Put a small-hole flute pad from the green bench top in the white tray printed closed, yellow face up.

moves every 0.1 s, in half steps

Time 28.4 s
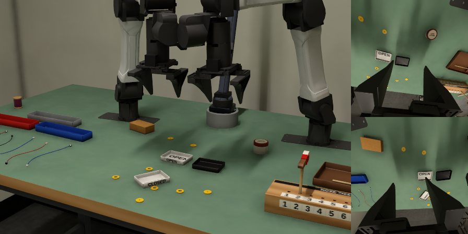C517 R495579553499600503593502464075 L534579536501600501593499464075

R500500500500500500493
R501506506498498501500
R502516519496498502488
R503532531494496501500
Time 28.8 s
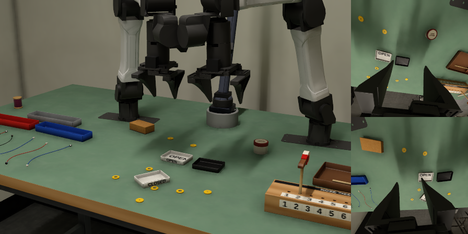C517 R495581555498600501594502465056 L534579536501600501593499464075

R508546541490492502485
R507558545488490503500
R507568545486490504495
R506570541486490504500
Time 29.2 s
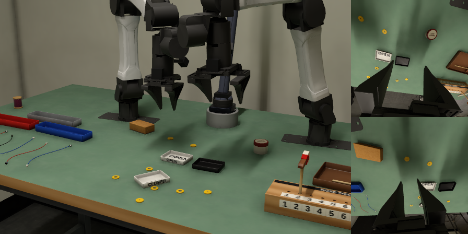C517 R496594563497600493596501471036 L534579536501600501593499464075

R505568535488490503500
R503560525491492504500
R501550517493494503500
R502538510495496502500
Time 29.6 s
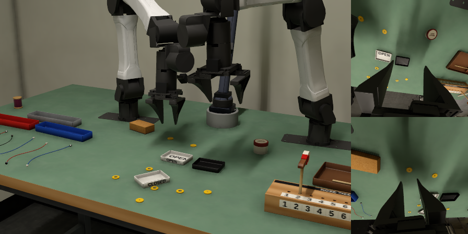C517 R497605568496599486597501476036 L534579536501600501593499464075

R501526506496498502500
R500514504
R499506503498500501500
hold
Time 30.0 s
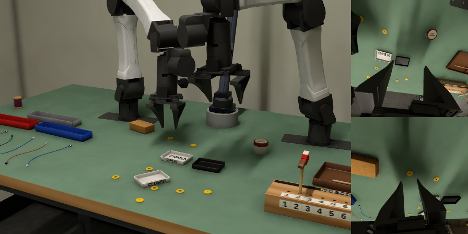C517 R497607569496599485597501477036 L534579536501600501593499464075

hold
R503512501
R503522501498500501500
R503530501498498501500
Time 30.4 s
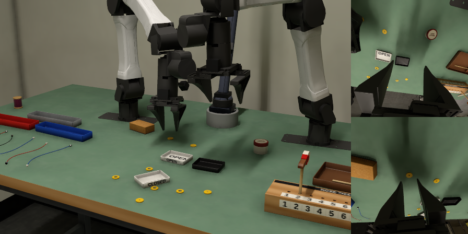C517 R498610569496599484597501477036 L534579536501600501593499464075

R503532501
R501530502498500501500
R498526501
R498520501
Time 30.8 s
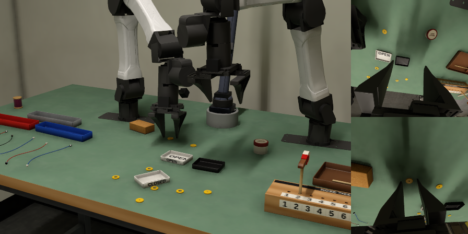C517 R498615569496599483597500477036 L534579536501600501593499464075

R500514500
R500510500501500502478
hold
R500510500
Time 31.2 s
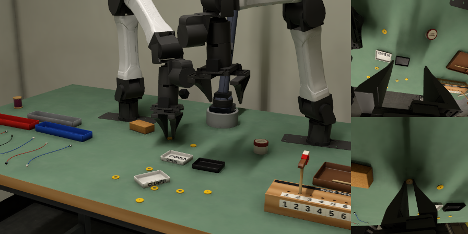C517 R498615569495599484597501478016 L534579536501600501593499464075

hold
hold
R502508499500500500497
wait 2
R502498499500498500500
R501486497500494500500
R501466484500488500500
R502450466499482498500
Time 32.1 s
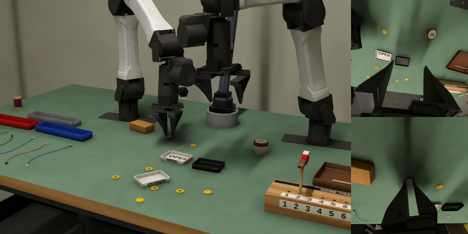C517 R497613568495599484598502481016 L534579536501600501593499464075

R497448440498478496500
R491458423499476498500
R486470407501474502500
R485478399501472502500
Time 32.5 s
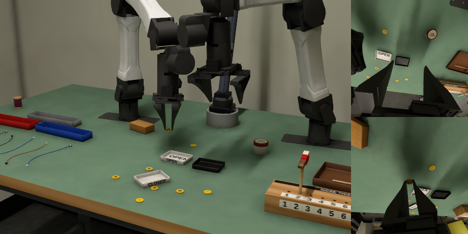C517 R497604554499598483600501498016 L534579536501600501593499464075

R484486393502470499500
R486492392502470499500
R485498390500470500500
R485504390500470500500
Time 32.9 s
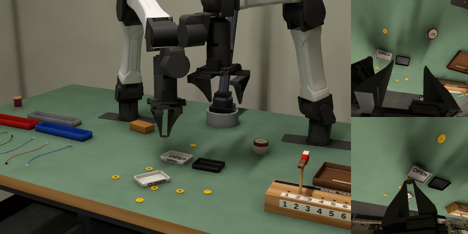C517 R495602533502599484598501518016 L534579536500600501593500464075

R485506381497470499500
R485510386500472500500
R487518394503472501500
R490524410503474501500
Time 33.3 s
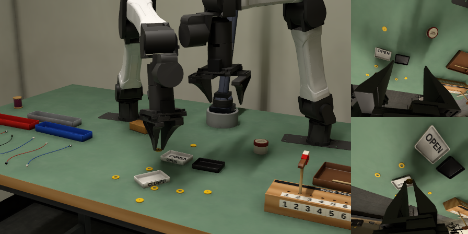C517 R492603510505598483593501537016 L534579535500600500593500464075

R490526434503480501500
R491524451502484499500
R493518466502490499500
R494514478502494499500
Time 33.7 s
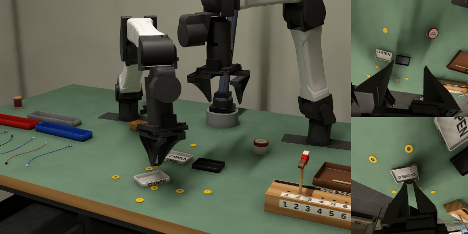C517 R491607499507599486588501548016 L534579536500600500593500464075

R499508487499496498500
hold
hold
hold
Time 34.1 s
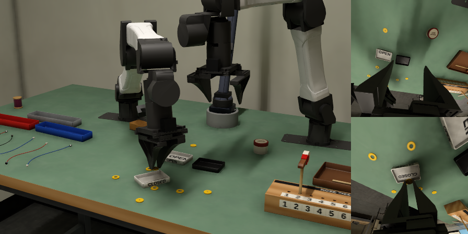C517 R491607497508599485587501549016 L534579536500600500593500464075

R496514500
R491524500502500499500
R489530501503500497500
R491526500
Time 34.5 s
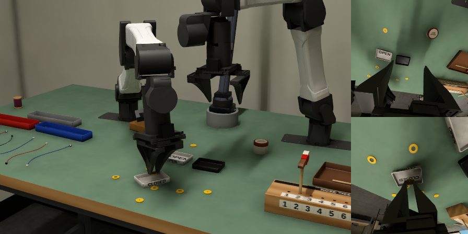C517 R490611497508599486587500549016 L534579536500600500593500464075

R494524501
R498518501
R500510500
R497510499
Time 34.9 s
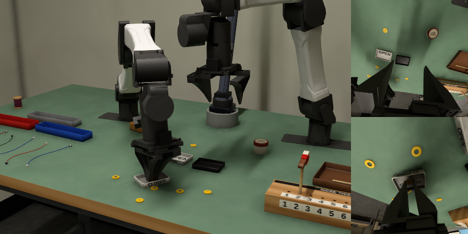C517 R489614498509599486587499549016 L534579536500600500593500464075

hold
R500510500
hold
R497510499502500499500
hold
hold
R500500500500500500500
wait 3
R500502500500500500508
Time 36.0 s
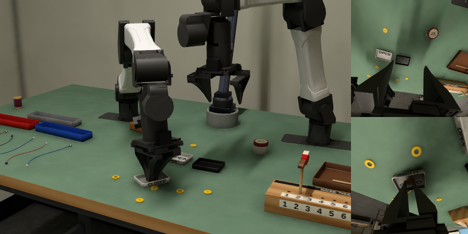C517 R489615498509599486587499549016 L534579536500600500593500464075

hold
hold
R498498501
R500490500502500499500
R500472500
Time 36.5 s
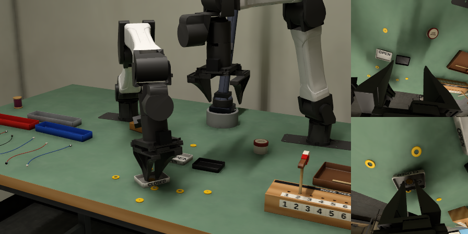C517 R489614498509599487587499549024 L534579536500600500593500464075

R500450500500500500528
R498436510
R493430523500500500540
R492440536500500500540
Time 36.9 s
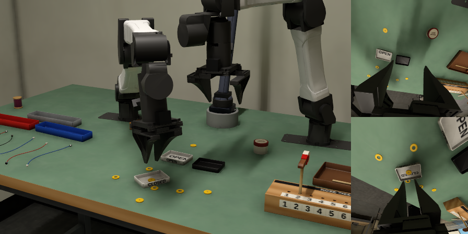C517 R489602500509599486587499549024 L534579536500600500593500464075

R492452541500500500540
R492466536500500500540
R495478528500500500520
R494486516
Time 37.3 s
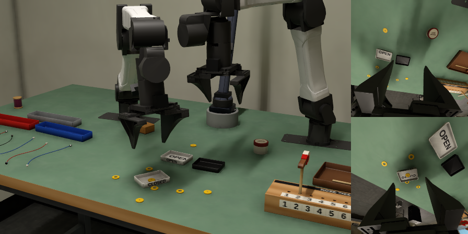C517 R487596506509599487587499549075 L534579536500600500593500464075

hold
hold
hold
hold
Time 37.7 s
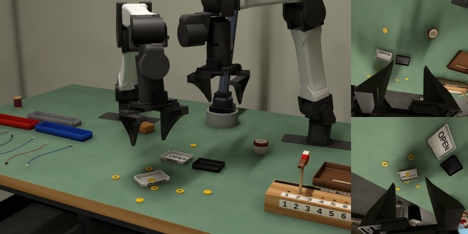C517 R487595507509599487587499549075 L534579536500600500593500464075

hold
hold
hold
hold
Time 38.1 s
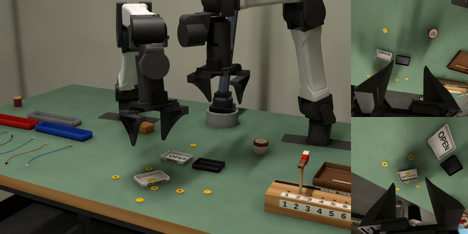C517 R487595507509599487587499549075 L534579536500600500593500464075

hold
hold
hold
hold
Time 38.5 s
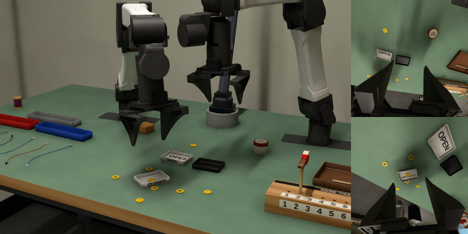C517 R487595507509599487587499549075 L534579536500600500593500464075

done
